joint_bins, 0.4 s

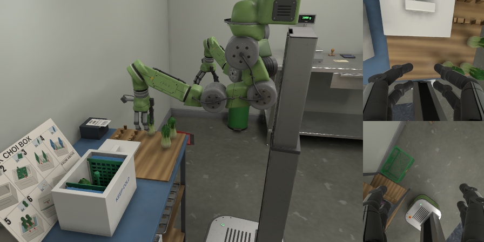R joints 46 -32 89 58 131 133 -135, 361 -486 187, 10 -11 -99, -77 -64 -1, 126, tips 18 -74 147, 18 74 147, -18 74 147, -18 -74 147. L joints 5 -29 96 45 67 -144 153, 471 193 205, 3 -16 -99, 12 -98 16, 37, tips 19 26 147, 18 -27 147, -18 -26 147, -18 27 147. Torso joints 814. Base. Camera -26 1199 759, 28 -86 -44, -95 -31 -1

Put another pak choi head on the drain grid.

128 128 128 128 128 128 128 255 128 128 128 128 128 128 128 128 128 128 128 128 95 98 123 157 124 167 138 74 128 128 128 128 128 128 128 128 128 128 128 128 128 128 128 128
